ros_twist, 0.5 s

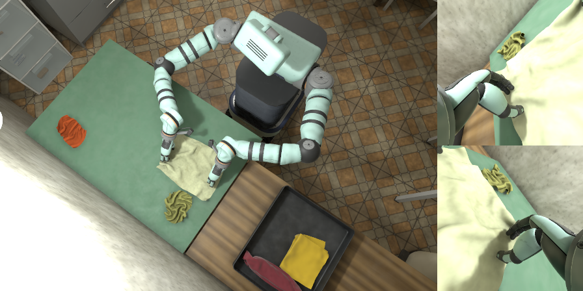R 724 -142 13, 2 0 -100, 99 15 2, 37, tips 12 15 104, 18 65 105, 4 65 105. L 696 76 13, 1 0 -100, -99 -13 -1, 37, tips 13 -15 104, 18 -65 105, 3 -64 105. Base. Camera 823 202 1245, -20 -15 -97, -57 82 -1

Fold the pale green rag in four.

right_twist: {linear: {x: 0.009, y: 0.002, z: 0.000}, angular: {x: 0.00, y: 0.00, z: 0.00}}
right_gripper: {position: 0.017}
right_thumb: {thumb_x: 0.001, thumb_y: 0.002, thumb_z: -0.001}
right_index: {index_x: 0.000, index_y: -0.017, index_z: 0.000}
right_middle: {middle_x: 0.000, middle_y: -0.017, middle_z: 0.000}
left_twist: {linear: {x: 0.009, y: 0.002, z: -0.001}, angular: {x: 0.00, y: 0.00, z: 0.00}}
left_gripper: {position: 0.016}
left_thumb: {thumb_x: -0.001, thumb_y: -0.009, thumb_z: -0.001}
left_index: {index_x: 0.000, index_y: 0.013, index_z: 0.000}
left_middle: {middle_x: 0.000, middle_y: 0.017, middle_z: 0.000}
cmd_vel: {linear: {x: 0.000, y: 0.000}, angular: {z: 0.000}}
